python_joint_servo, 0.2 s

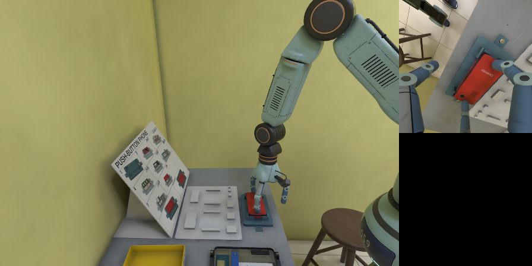R joints 28 28 128 17 16 -44, 318 -181 45, 3 0 -100, 100 0 3, 111, tips 0 -64 147, 56 30 145, -55 31 145. Torso joints 268. Base. Camera 449 570 573, 11 -93 -34, -99 -9 -6
arm.servo_j([0.489, 0.492, 2.226, 0.299, 0.283, -0.774])
arm.gripper.move(0.111)
arm.move_thumb(0.000, -0.064, 0.147)
arm.move_index(0.056, 0.030, 0.145)
arm.move_middle(-0.055, 0.031, 0.145)
torso.move(0.268)
base.move(0.000, 0.000, 0.000)

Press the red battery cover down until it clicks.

arm.servo_j([0.476, 0.539, 2.192, 0.217, 0.298, -0.682])
arm.gripper.move(0.112)
arm.move_index(0.054, 0.034, 0.148)
arm.move_middle(-0.055, 0.033, 0.147)
